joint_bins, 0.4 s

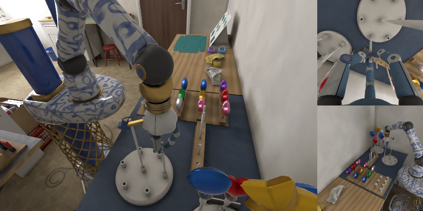R joints 25 35 -7 84 4 60 -123, 515 -265 210, 1 -2 -100, -1 100 -2, 8, tips 0 -11 147, 11 6 147, -11 6 147. Torso joints 574. Base. Camera 601 -533 600, -23 73 -64, 97 24 -7

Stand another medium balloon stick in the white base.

110 122 128 109 127 153 161 49 128 120 128 133 132 128 123 132 128 128 128 128 128
